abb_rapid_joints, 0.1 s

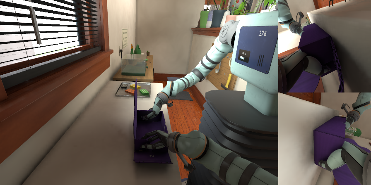R joints 16 36 -44 110 27 -35 -41, 447 -85 26, 80 0 -60, 0 100 -1, 5, tips 11 29 103, 17 46 104, 3 48 103. L joints 12 39 -47 111 -10 -25 -14, 440 108 30, 88 6 -47, -9 99 -6, 0, tips 13 -33 104, 20 -43 105, 4 -44 105. Torso joints 258. Base. Camera 433 537 424, 6 -92 -40, -100 -8 2
T_ROB_R: MoveAbsJ [16.4,35.8,-43.7,109.9,26.7,-35.2,-40.7], vmax, fine, tool0;
T_ROB_R: g_MoveTo 5.2;
T_ROB_R: Set_thumb [11.3,29.3,103.2];
T_ROB_R: Set_index [17.3,46.4,103.7];
T_ROB_R: Set_middle [3.3,47.9,103.3];
T_ROB_L: MoveAbsJ [11.9,39.2,-46.5,111.0,-9.9,-25.0,-13.6], vmax, fine, tool0;
T_ROB_L: g_MoveTo 0.0;
T_ROB_L: Set_thumb [13.4,-33.3,104.1];
T_ROB_L: Set_index [20.0,-43.2,105.1];
T_ROB_L: Set_middle [4.2,-43.8,105.1];
Set_torso [257.9];
Set_base [0.0,0.0,0.0];

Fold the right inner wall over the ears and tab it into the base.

T_ROB_R: MoveAbsJ [18.4,36.0,-44.6,106.4,25.8,-30.0,-42.9], vmax, fine, tool0;
T_ROB_R: g_MoveTo 0.1;
T_ROB_R: Set_thumb [13.9,44.3,97.4];
T_ROB_R: Set_index [17.4,39.3,101.0];
T_ROB_R: Set_middle [3.4,46.7,103.0];
T_ROB_L: MoveAbsJ [12.2,37.1,-45.0,106.5,-14.1,-20.2,-14.6], vmax, fine, tool0;
T_ROB_L: Set_thumb [14.3,-51.3,97.1];
T_ROB_L: Set_index [16.1,-32.6,100.0];
T_ROB_L: Set_middle [4.2,-37.4,101.5];
Set_base [-0.2,-0.1,0.0];
